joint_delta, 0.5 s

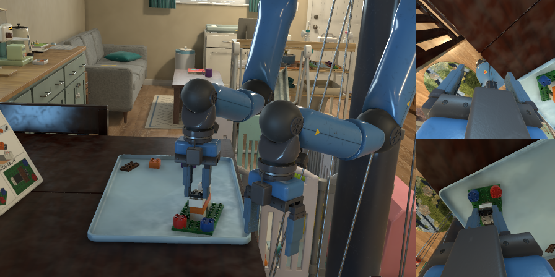R joints -21 17 90 1 -107 -17, 502 -44 92, 0 2 -100, 63 -77 -2, 31. L joints 0 17 91 0 -109 0, 535 218 100, 0 0 -100, 0 -100 0, 94. Torso joints 843. Base. Camera 1182 784 547, -62 -73 -29, -77 64 4

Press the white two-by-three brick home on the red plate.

R500499487499508499488 L500501499500499500500 B500500500
